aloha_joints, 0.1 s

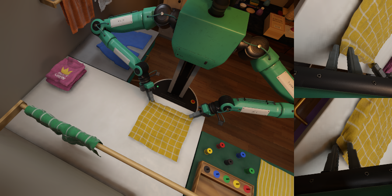R joints 43 65 -80 138 -143 42 -67, 396 -141 811, 36 57 -74, 39 63 68, 18. L joints 51 66 -89 139 35 -42 119, 390 140 812, 35 -56 -75, 41 -63 66, 18. Torso joints 598. Base. Camera 871 -35 1664, -48 -14 -87, -42 90 9
[0.889, 1.144, -1.545, 2.426, 0.609, -0.727, 2.069, 0.16, 0.749, 1.139, -1.388, 2.410, -2.500, 0.741, -1.168, 0.16, 0.598, 0.000, 0.000, 0.000]

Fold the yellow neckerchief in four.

[0.888, 1.201, -1.548, 2.447, 0.629, -0.696, 2.041, 0.16, 0.747, 1.192, -1.389, 2.433, -2.480, 0.716, -1.187, 0.16, 0.598, 0.000, 0.000, 0.000]
